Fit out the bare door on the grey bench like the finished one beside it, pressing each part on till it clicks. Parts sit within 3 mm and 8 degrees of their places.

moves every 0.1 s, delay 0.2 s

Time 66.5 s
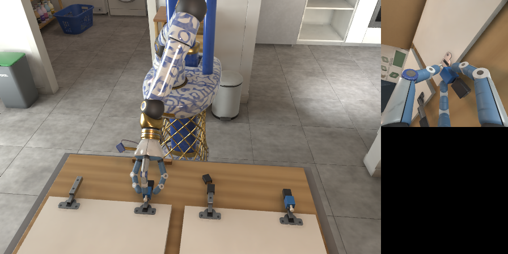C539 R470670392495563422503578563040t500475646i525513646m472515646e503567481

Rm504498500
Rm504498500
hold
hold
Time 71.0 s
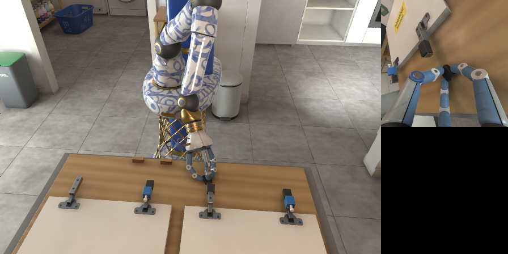C539 R516679413525572436473569567018t500492647i520511647m481511647e515563492

Rt500503498i494496498m507496497
Rt500506496i489494496m511493495
R500498500t500507495i487493494m513493493
R500489500t500506496m512495494
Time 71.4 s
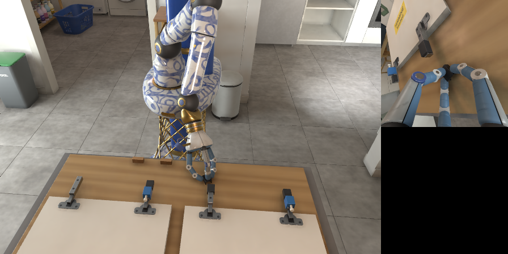C539 R516679413525572436473569567012t500495645i518509646m483508646e515563492

R498479500500501500500
R487469500499503500500i488496495m512496495
R475465499499504500500t500503499
R460472498500506500500
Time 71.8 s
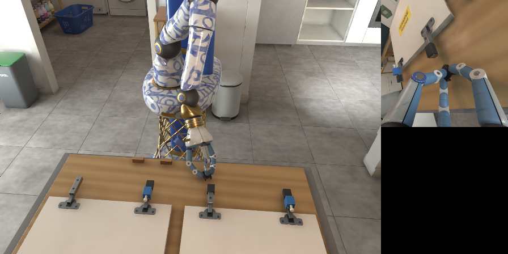C539 R514672413524572435474569567011t500497644i518508646m484507646e511557496

R449485497500506500500m513497494
R445495497499507500500t500504498
R443499497499507501500
R444500498499507501500i487497494
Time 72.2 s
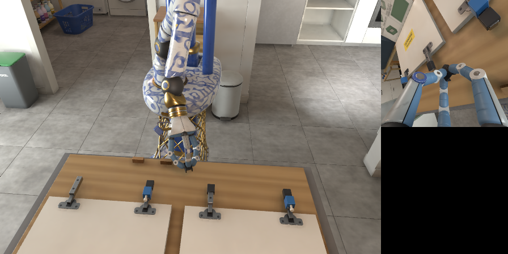C539 R491664412517571432481570569011t500497644i518508646m484508646e499552498

R444500498499508500500
R444500498499508500500t500503498
R444500497498508500500
R444500497498508500500
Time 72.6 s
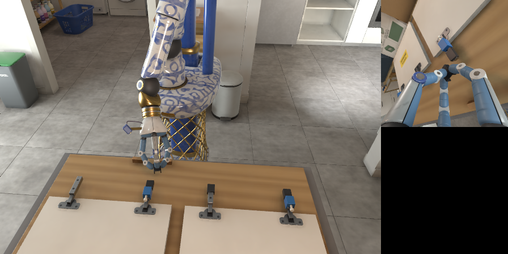C539 R467664410509570429488571569011t500497644i518508646m484508646e491553493

R443500497498508500500m513497494
R443499498498508500500
R443500498498508500500
R444500498498507500500
